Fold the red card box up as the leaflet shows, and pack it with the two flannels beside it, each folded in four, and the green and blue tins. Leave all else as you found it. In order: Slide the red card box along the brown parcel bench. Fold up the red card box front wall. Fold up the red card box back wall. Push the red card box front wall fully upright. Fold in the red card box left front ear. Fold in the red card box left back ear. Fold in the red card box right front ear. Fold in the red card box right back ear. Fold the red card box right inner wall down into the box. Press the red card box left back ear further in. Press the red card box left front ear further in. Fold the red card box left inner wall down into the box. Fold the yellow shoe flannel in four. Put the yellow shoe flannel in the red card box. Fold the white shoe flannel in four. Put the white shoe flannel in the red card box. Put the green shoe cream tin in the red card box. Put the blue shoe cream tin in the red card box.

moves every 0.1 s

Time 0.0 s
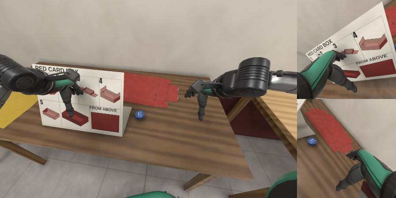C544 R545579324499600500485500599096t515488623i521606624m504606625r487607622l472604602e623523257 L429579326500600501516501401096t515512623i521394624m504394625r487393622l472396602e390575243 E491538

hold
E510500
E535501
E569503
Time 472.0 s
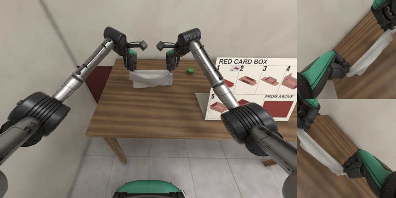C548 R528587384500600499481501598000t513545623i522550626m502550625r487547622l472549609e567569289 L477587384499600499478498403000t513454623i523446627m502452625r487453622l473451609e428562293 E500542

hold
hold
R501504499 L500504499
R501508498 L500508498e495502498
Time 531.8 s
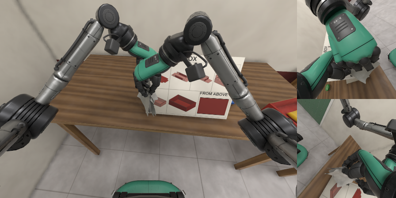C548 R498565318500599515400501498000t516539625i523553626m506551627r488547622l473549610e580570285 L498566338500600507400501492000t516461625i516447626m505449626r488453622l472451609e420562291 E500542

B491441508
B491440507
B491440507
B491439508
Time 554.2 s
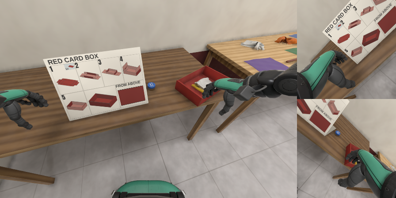C548 R561581318500600501466500594072t515503624i521590625m504591625r488591621l472592608e608578235 L400581306500600500508500400077t515499624i521408625m504408625r488407622l473410609e374513204 E500542

B495556473
B494556473
B494555474
B495553474
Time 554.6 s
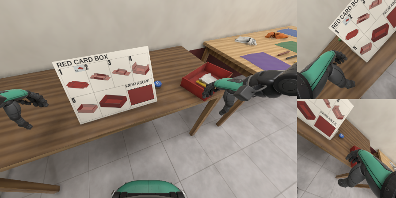C548 R561581318500600500466500594072t515503624i521590625m504591625r488591621l472592608e611578236 L400581306500600500508500400077t515499624i521408625m504408625r488407622l473410609e378513202 E500542

B495552475
B495551475
B495549476
B496548477
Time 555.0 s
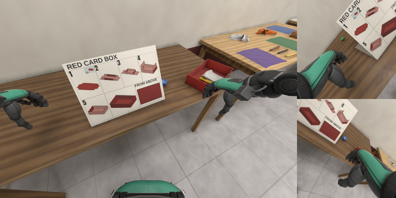C548 R561581318500600500466500594072t515503624i521590625m504591625r488591621l472592608e609578235 L400581306500600500508500400077t515499624i521408625m504408625r488407622l473410609e375513203 E500542

B495546478
B495544478
B496542479
B496541481
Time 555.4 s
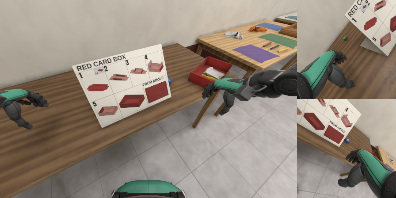C548 R561581318500600500466500594072t515503624i521590625m504591625r488591621l472592608e611578237 L400581306500600500508500400077t515499624i521408625m504408625r488407622l473410609e378513203 E500542

B496539482
B496537482
B497534483
B497531485
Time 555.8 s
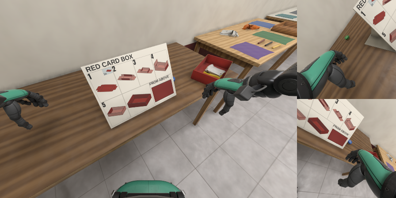C548 R561581318500600500466500594072t515503624i521590625m504591625r488591621l472592608e611578237 L400581306500600500508500400077t515499624i521408625m504408625r488407622l473410609e378513202 E500542

B497529486
B497527487
B497525488
B497522489
